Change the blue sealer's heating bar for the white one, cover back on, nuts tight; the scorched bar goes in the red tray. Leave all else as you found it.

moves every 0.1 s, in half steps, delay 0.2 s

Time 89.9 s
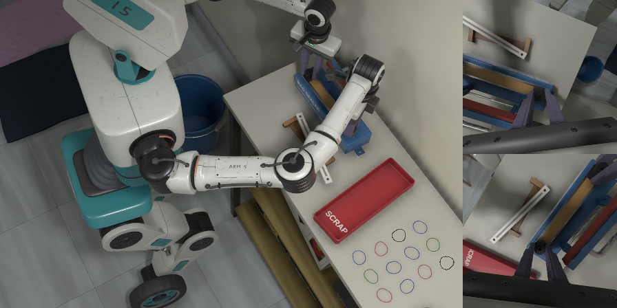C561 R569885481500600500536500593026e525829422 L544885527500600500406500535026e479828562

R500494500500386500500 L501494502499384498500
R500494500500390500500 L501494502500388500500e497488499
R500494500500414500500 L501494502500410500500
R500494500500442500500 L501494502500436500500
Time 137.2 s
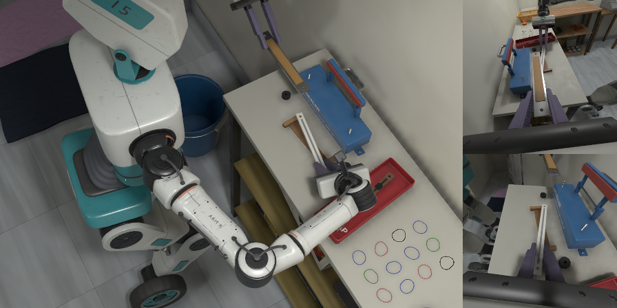C561 R550897461479571568595500530018e502847374 L518873543536564433412500452032e427851617

R501418502500498500500
R504426511500492500500
R509452524500484500500e536482537 Le500502500
R521478550501476502500
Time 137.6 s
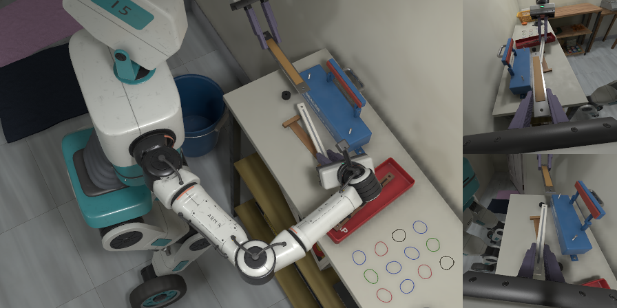C561 R550881462477571567595500532018e504844375 L518873543536564433412500452032e427851617

R533492573503474501500
R542500587502482499500
R545500588
R540500581
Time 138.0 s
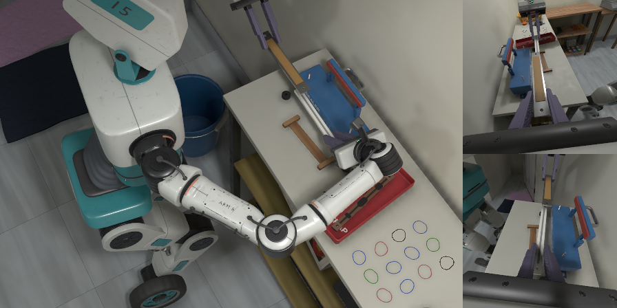C561 R556878476466570562588501548018e517842394 L518873543536564433412500452032e427851617

R535502568
R523506543
R511508517
R503508503
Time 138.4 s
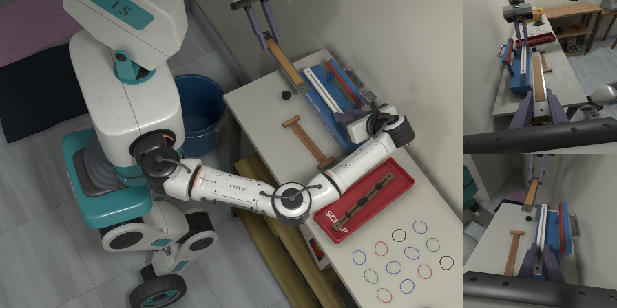C561 R563879491466570562588500548018e524841409 L518873543536564433412500452032e427851617

R500506500
hold
hold
hold
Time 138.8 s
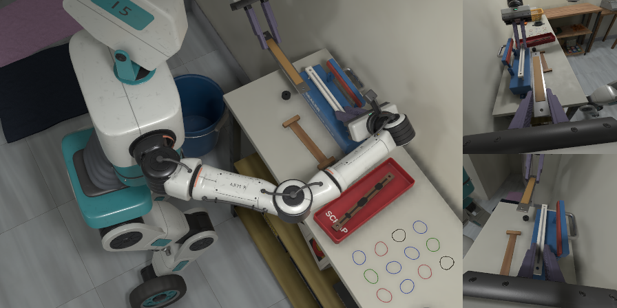C561 R564880491466570563588500547018e524842409 L518873543536564433412500452032e427851617

hold
R500502500
R500504500
R500508500
R500510500
R500510500
R500508500
